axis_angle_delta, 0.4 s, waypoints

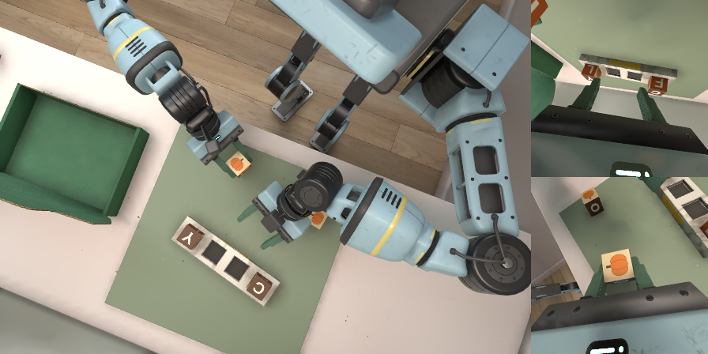R 439 24 913, 7 70 -71, 99 -11 0, 41. L 526 149 957, 67 -18 -72, 15 98 -10, 66. Base. Camera 496 155 1839, -8 -7 -99, -65 76 0

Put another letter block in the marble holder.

right position: 0.1 0.0 0.1; rotation: 0.47 -0.82 0.32 0.3; gripper: 3.1
left position: -0.6 -0.6 0.0; rotation: 0.63 -0.12 -0.77 8.9
base: 0.0 0.0 0.0
